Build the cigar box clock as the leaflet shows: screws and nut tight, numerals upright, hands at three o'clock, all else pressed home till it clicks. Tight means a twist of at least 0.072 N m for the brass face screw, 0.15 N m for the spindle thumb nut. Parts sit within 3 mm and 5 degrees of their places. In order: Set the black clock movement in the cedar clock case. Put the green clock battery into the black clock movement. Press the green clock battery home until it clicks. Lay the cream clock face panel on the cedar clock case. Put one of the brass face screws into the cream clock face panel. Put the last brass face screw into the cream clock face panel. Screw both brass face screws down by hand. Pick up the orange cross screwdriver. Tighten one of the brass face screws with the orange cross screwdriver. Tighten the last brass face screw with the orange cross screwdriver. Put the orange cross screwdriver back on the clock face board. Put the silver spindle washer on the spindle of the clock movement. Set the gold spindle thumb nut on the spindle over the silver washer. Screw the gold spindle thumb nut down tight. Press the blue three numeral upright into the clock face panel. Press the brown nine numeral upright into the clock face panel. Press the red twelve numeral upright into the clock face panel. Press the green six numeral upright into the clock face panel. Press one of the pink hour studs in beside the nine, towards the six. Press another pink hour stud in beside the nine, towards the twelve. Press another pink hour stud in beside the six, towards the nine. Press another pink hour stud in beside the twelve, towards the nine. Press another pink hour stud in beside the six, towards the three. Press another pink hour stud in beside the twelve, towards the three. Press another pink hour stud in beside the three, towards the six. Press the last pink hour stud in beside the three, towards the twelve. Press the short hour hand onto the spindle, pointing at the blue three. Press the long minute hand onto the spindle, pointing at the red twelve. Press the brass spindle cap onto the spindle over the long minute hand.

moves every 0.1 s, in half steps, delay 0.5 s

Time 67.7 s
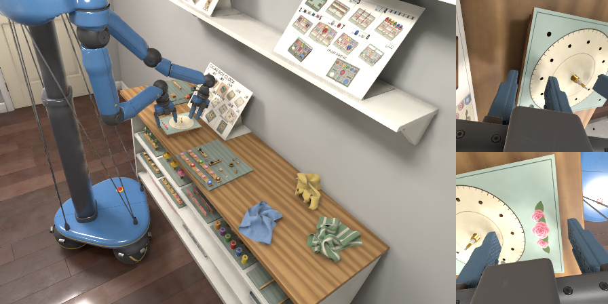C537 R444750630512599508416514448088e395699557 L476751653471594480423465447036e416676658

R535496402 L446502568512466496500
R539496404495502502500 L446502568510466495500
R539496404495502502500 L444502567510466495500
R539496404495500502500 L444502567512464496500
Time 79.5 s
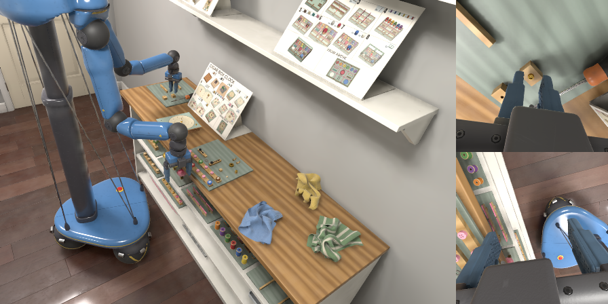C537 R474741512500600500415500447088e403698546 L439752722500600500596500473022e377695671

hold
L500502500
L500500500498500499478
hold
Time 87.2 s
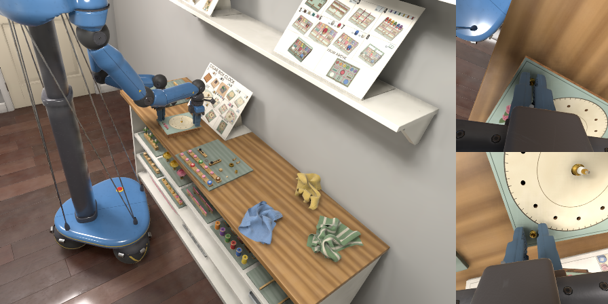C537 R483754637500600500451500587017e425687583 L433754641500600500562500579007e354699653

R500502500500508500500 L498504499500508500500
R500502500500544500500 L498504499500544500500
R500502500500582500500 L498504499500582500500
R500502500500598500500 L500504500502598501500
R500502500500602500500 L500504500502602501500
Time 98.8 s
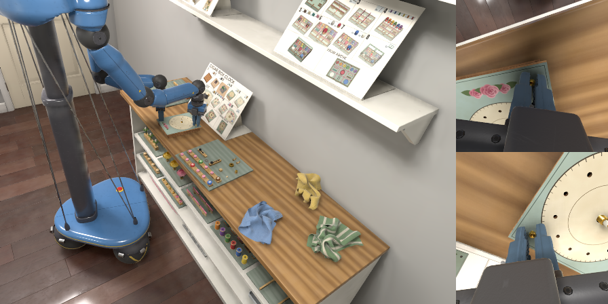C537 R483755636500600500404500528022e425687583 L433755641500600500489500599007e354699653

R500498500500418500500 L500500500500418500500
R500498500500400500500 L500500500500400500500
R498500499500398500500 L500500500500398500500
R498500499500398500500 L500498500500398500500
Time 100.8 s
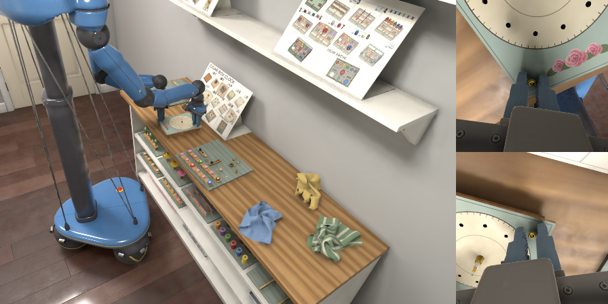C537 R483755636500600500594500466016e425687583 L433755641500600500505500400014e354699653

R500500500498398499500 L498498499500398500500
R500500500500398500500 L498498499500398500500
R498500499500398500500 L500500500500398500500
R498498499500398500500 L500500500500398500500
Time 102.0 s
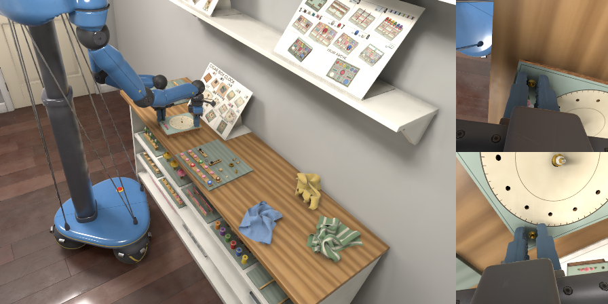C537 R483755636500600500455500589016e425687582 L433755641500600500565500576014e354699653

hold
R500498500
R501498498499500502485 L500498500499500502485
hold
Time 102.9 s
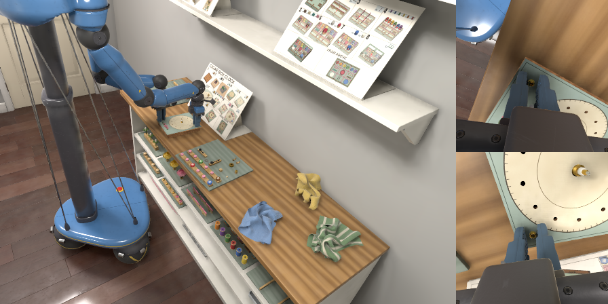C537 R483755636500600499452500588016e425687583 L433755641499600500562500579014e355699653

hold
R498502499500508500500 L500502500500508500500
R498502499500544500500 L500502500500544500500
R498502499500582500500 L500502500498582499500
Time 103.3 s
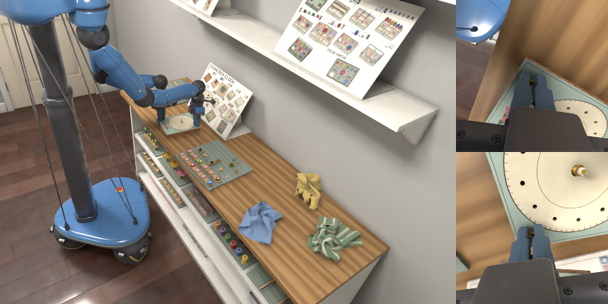C537 R483755636500600500452500588008e425687583 L433755641499600500562500579007e355699653

R500502500500598500500 L500502500498600499500
R500502500500600500500 L500502500500602500500
R500502500500602500500 L500502500500602500500
R500502500500602500500 L500502500500602500500
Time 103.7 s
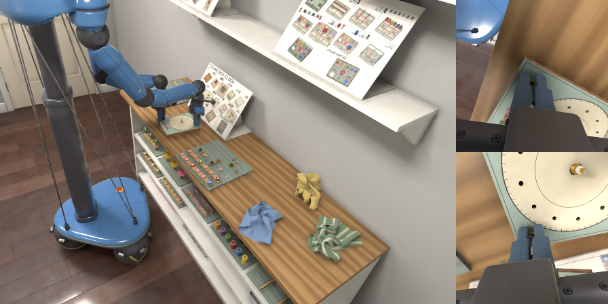C537 R483755636500600500465500594008e425687583 L433755641499600500573500569007e355699653

R500502500500602500500 L500502500500604500500
R500502500500602500500 L498502499500604500500
R500502500500602500500 L498502499500602500500
R500502500500602500500 L498502499499602502500
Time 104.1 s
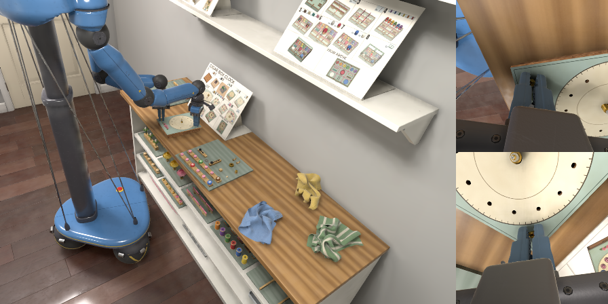C537 R483755636500600500540500592008e425687582 L433755641500600500600500499007e355699653

R500502500500602500500 L498502499499604502500
R500502500500602500500 L498502499500602500500
R500502500500602500500 L498502499500602500500
R500502500500602500500 L498502499499602502500
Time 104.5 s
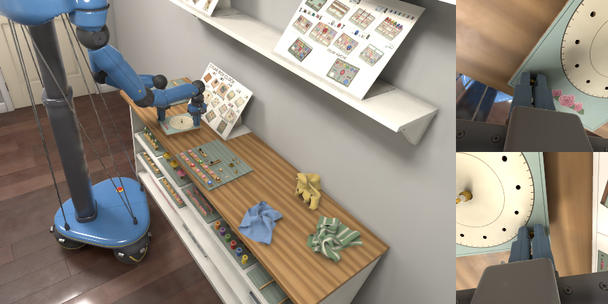C537 R483755636500600500596500527008e425687582 L434755641500600500563500422007e354699653

R500502500500602500500 L498502499499602502500
R500502500500602500500 L498502499500602500500
R500502500500602500500 L498502499500602500500
R500502500500602500500 L500502500500602500500
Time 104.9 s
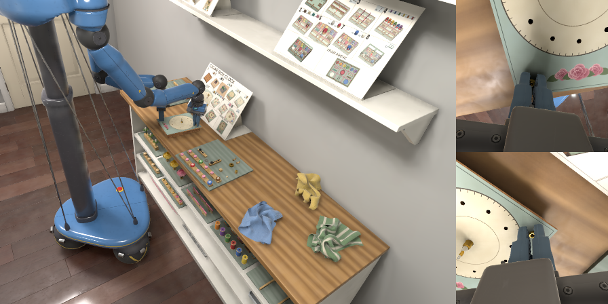C537 R483755636500600500592500460008e425687582 L434755641500600500499500400007e354699653

R500502500500602500500 L500502500500602500500
R500502500500602500500 L500502500500602500500
R500500500500602500500 L500502500500602500500
R500500500500602500500 L500502500500602500500
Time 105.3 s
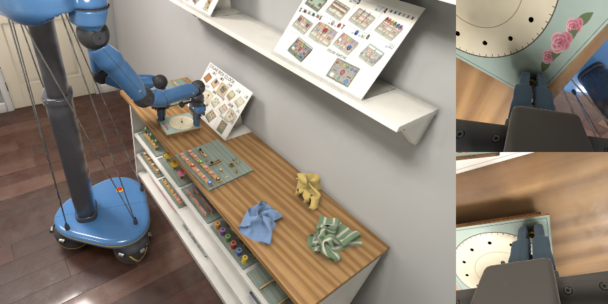C537 R483755636500600500537500407008e425687582 L433755641500600500428500430007e354699653

R500500500500602500500 L500502500500602500500
R500500500500602500500 L500502500500602500500
R500500500500602500500 L500502500500602500500
R500500500500602500500 L500502500500602500500
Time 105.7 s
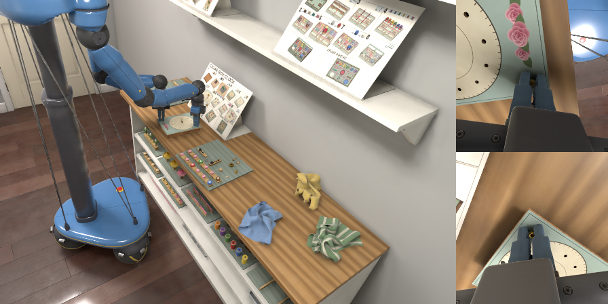C537 R483755636500600500460500408008e425687583 L433755641500600500400500502007e355699653

R500500500500602500500 L500502500498602499500
R500500500500594500514 L500502500498594499514
R500500500500558500507 L500502500500558500507
R500500500500520500500
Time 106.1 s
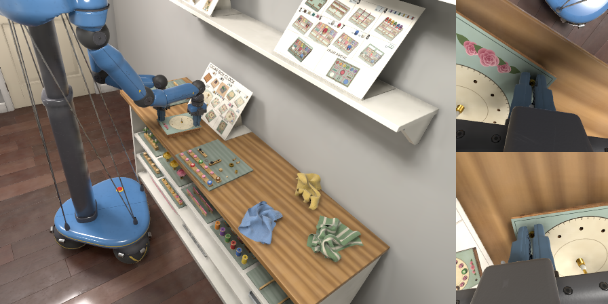C537 R483755636500600500404500473008e425687583 L433755641500600500438500578007e355699653

L500502500500502500500
hold
R500500500
R500500500500492500500 L500498500500492500500
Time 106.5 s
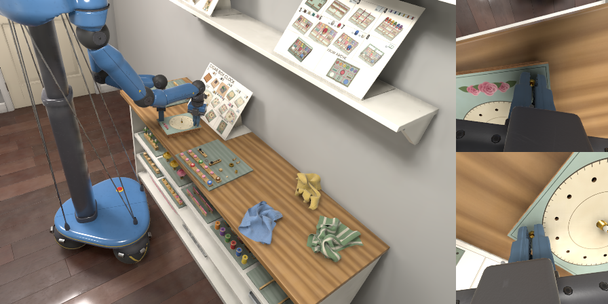C537 R483755636500600500404500526008e425687583 L433755641500600500487500599007e355699653

R498500499500456500500 L500498500500456500500
R500498500500418500500 L500500500500418500500
R500498500500402500500 L500500500500402500500
R500500500500398500500 L500500500500398500500
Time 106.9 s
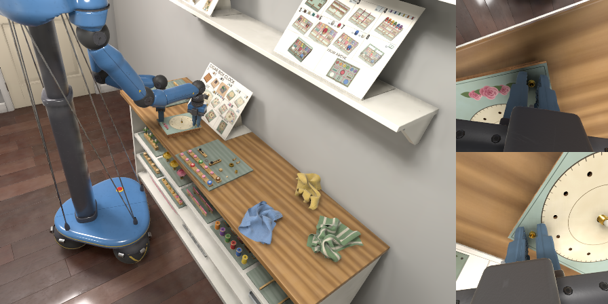C537 R483755636500600500404500528015e425687583 L433755641500600500489500599014e355699653

R500500500500398500500 L500498500500396500500
R500500500502398501500 L500498500502398501500
R500500500502398501500 L500500500502398501500
R498500499500398500500 L500500500500398500500
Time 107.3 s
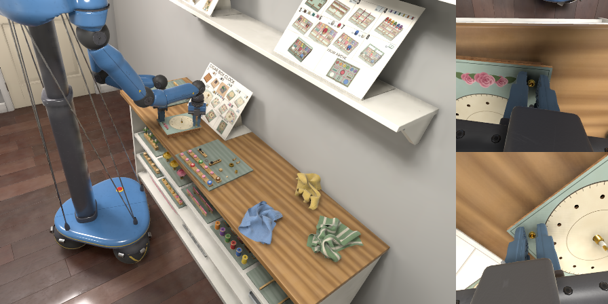C537 R483755636500600500403500476015e425687583 L433755641500600499441500580014e354699653

R498498499500398500500 L500500500500398500500
R500498500500398500500 L500500500500398500500
R500500500500398500500 L500500500500398500500
R500500500500398500500 L498500499500400500500
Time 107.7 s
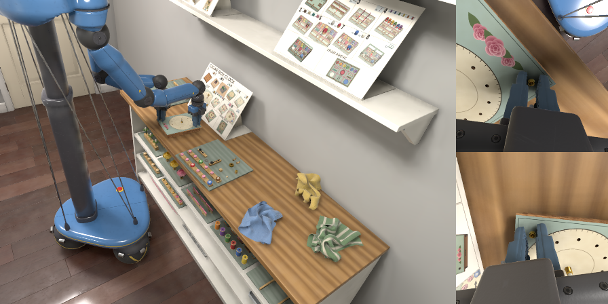C537 R483755636500600500448500414015e425687582 L433755641500600500401500514014e355699653

R500500500500398500500 L498500499500400500500
R500500500500398500500 L500498500500398500500
R500500500500400500500 L500498500500398500500
R500498500500398500500 L500500500500398500500
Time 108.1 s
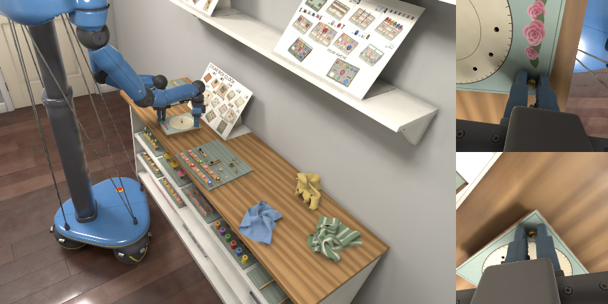C537 R483755636500600500534500406015e425687582 L433755641500600500426500433014e354699653

R500498500500398500500 L500500500499398502500
R500500500500398500500 L500500500499398502500
R500500500500398500500 L500500500500398500500
R500500500502398501500 L500500500500398500500
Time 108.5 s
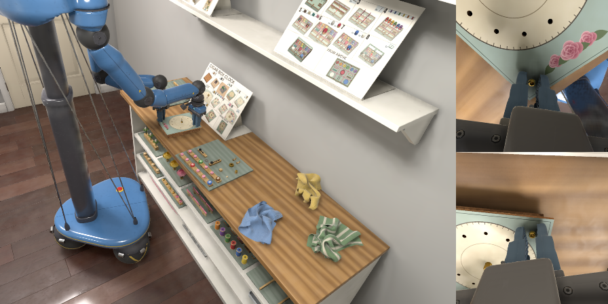C537 R483755636499600500585500448015e425687583 L433755641500600500485500401014e354699653

R500500500502398501500 L500498500500398500500
R498500499501398498500 L500498500500398500500
R500498500501398498500 L500500500500398500500
R500498500500398500500 L498500499500398500500
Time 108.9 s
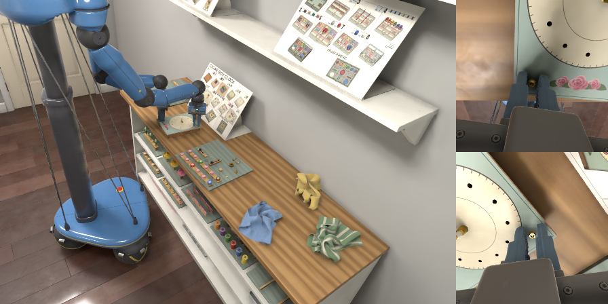C537 R483755636500600500597501524015e425687583 L433755641499600500560500420014e355699653

R500500500500398500500 L498500499502398501500
R500500500500398500500 L501500498502398501500
R500500500500398500500 L501500498500398500500
R500500500500406500500 L500500500500404500500
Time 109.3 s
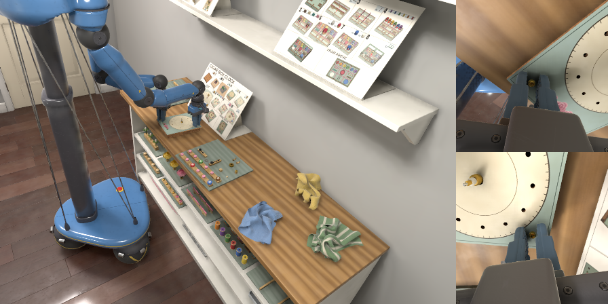C537 R483755636500600500543500590015e425687582 L433755641500600499600500495014e355699653

R498500499500442500500 L500498500500442500500
R500498500500480500500 L500498500500480500500
hold
R500500500
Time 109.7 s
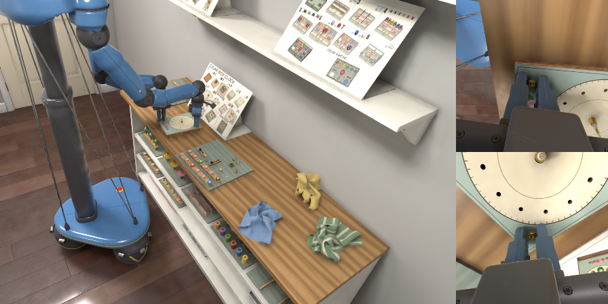C537 R483755636500600500467500594015e425687583 L433755641500600500574501567014e355699653

hold
R498498499
R499498497501500498485 L501500503501502498485
R501498498
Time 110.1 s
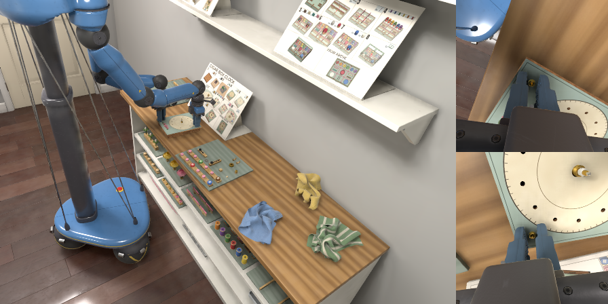C537 R483755636500600500452500587015e425687583 L433755641499600500562501579014e355699653

L500498500
hold
hold
L500500500
hold
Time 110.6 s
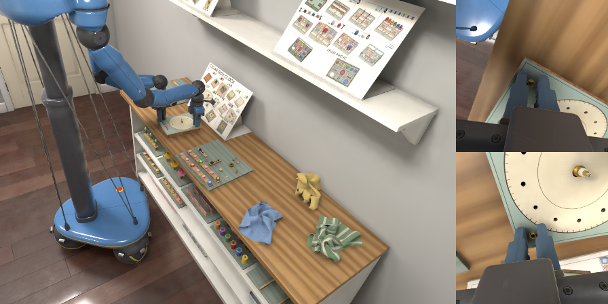C537 R483755636500600500452500587009e424687582 L434755642500600500562500578014e354699653

R500500500 L500502500
R500502500500508500500 L500502500500506500500
R500502500500544500500 L500502500500542500500
R500502500500582500500 L500502500500582500500
R500502500502598501500 L500502500500600500500
R500502500502602501500 L500502500500602500500
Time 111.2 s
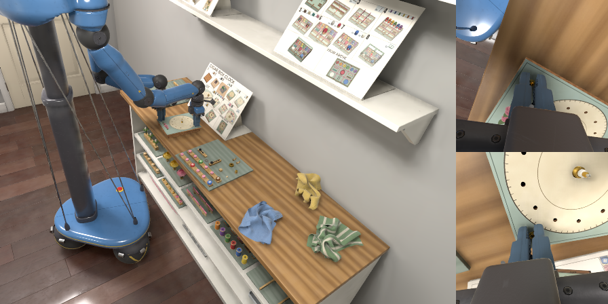C537 R483755636500600500452500588008e425687582 L434755642500600500562500578008e354699653

R500502500500602500500 L498502499500602500500
R500502500500602500500 L498502499500604500500
R500502500500602500500 L498502499502604501500
R499502497500602500500 L498502499502602501500
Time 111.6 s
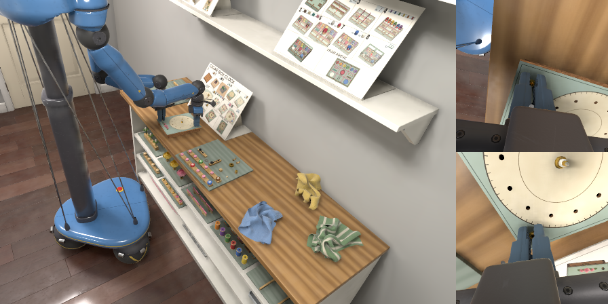C537 R483755636500600500492500600008e425687582 L434755642500600500589500546007e354699653

R499502497500602500500 L498502499499602502500
R499502497499602502500 L498502499499602502500
R498502499501602503500 L498502499502604501500
R498502499502602501500 L497502501502604501500
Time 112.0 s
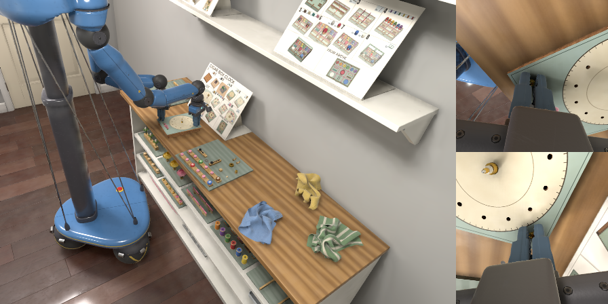C537 R483755636501600500572499569008e424687582 L434755642501600500592499461007e354699653

R498502499500602500500 L497502501500602500500
R498502499499602502500 L497502501500602500500
R498502499499602502500 L498502499502602501500
R498502499500602500500 L498502499502602501500
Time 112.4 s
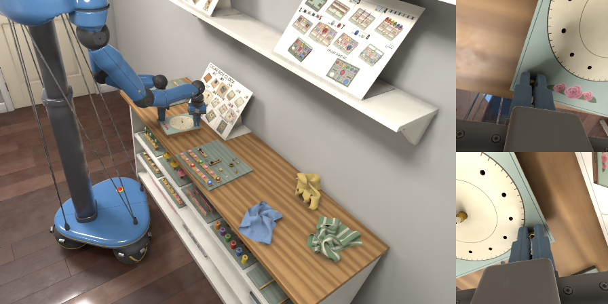C537 R483755636500600500600500508008e425687582 L434755641501600500546500411007e354699653

R498502499500600500500 L497502501501602503500
R498502499502602501500 L497502501499602502500
R497502501502602501500 L499502502500602500500
R497502501501602503500 L500502500500602500500
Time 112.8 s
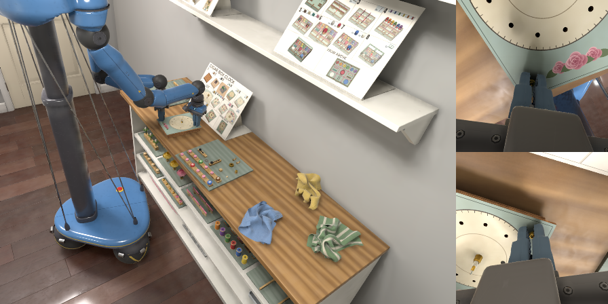C537 R483755636500600500576500435008e425687582 L434755641501600500470500405007e354699653

R497502501501602503500 L500502500500602500500
R497500501500602500500 L500502500500602500500
R497500501500600500500 L500502500500602500500
R497500501502602501500 L500502500501602498500
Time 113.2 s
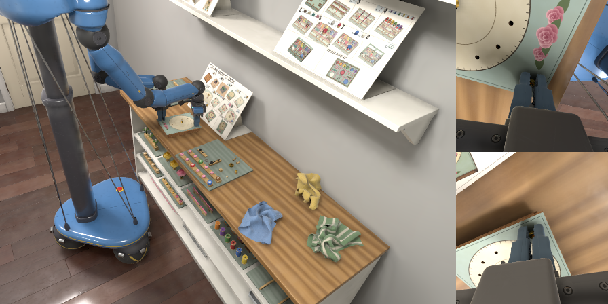C537 R483755636501600500507500400008e424687582 L434755641500600500411500454007e354699653

R499500502502602501500 L500502500501602498500
R499500502502602501500 L500502500500602500500
R499500502502602501500 L502502501500602500500
R499500502500594500514 L502502501500594500514
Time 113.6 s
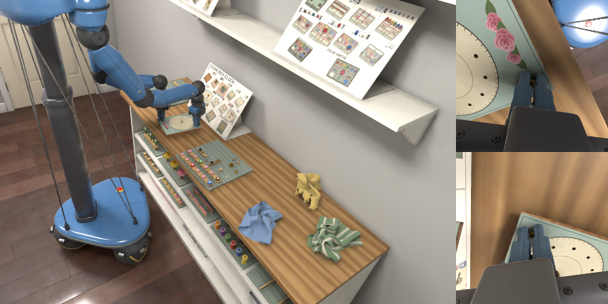C537 R483755636501600500435500424008e424687582 L433755641500600500405500531007e355699653

R499500502500558500507 L502502501500558500507
hold
hold
hold
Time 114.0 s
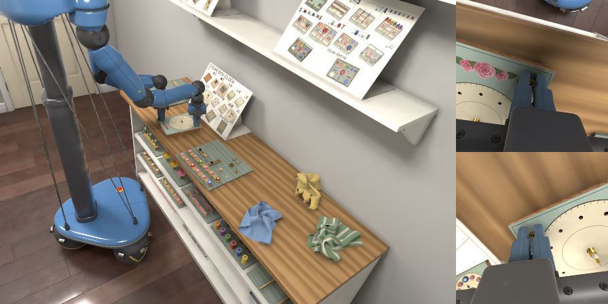C537 R483755636501600500400501493008e424687582 L433755641500600500454500589007e354699653

hold
R500500500500494500500 L500498500500494500500
R500500500500458500500 L498498499500458500500
R500500500500418500500 L500500500500416500500
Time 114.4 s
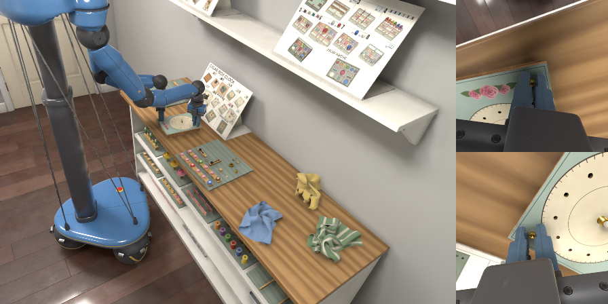C537 R483755636501600500404501528015e424687582 L433755642500600500488500599011e354699653

R500500500500400500500 L500500500500400500500
R500498500500398500500 L500500500500398500500
R500498500500398500500 L500500500500398500500
R500500500500398500500 L500500500500398500500
